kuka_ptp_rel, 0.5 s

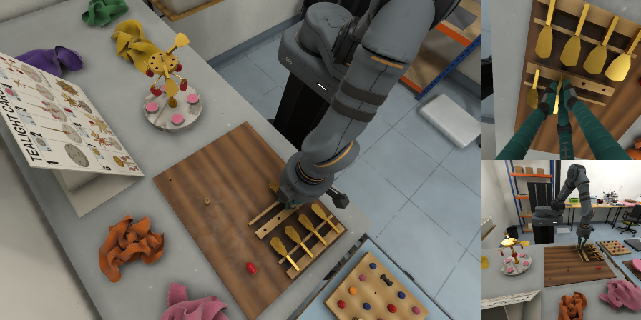R joints -60 36 33 121 -8 30 50, 431 268 42, 0 0 -100, 55 84 0, 15. Torso joints 713. Base. Camera 708 309 700, -35 -29 -89, -75 66 8

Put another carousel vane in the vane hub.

PTP_REL {A1 0.40, A2 -0.51, A3 -2.44, A4 0.01, A5 -0.73, A6 2.80, A7 -0.63}
GRIP(8.0)
